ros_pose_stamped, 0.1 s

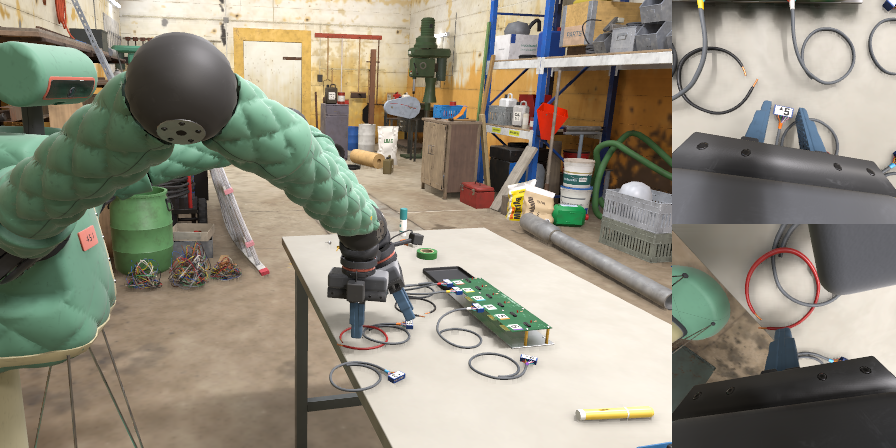R 692 -247 39, 0 0 -100, 95 -32 0, 0. L 822 -155 37, 46 -8 -89, -20 -98 -1, 35. Camera 488 -1224 507, 16 96 -25, 99 -16 2
right_pose: {position: {x: 0.6924, y: -0.2468, z: 0.0391}, orientation: {x: 0.813, y: 0.582, z: 0.000, w: 0.000}}
right_gripper: {position: 0.0000}
left_pose: {position: {x: 0.8221, y: -0.1549, z: 0.0367}, orientation: {x: 0.966, y: -0.099, z: 0.238, w: 0.020}}
left_gripper: {position: 0.0355}

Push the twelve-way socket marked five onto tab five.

right_pose: {position: {x: 0.6932, y: -0.2477, z: 0.0316}, orientation: {x: 0.813, y: 0.582, z: 0.000, w: 0.000}}
left_pose: {position: {x: 0.8228, y: -0.1556, z: 0.0312}, orientation: {x: 0.965, y: -0.098, z: 0.240, w: 0.023}}
